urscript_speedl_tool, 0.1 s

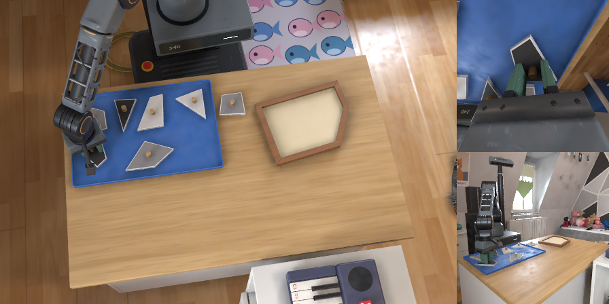R -367 1392 560, 0 100 1, -89 0 -45, 29. Camera 1420, 0 93 37, 100 -1 0

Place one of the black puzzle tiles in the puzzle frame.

speedl(in_tool([0.000, 0.000, 0.000, 0.00, 0.00, 0.00]), a=5)
rq_move(255)
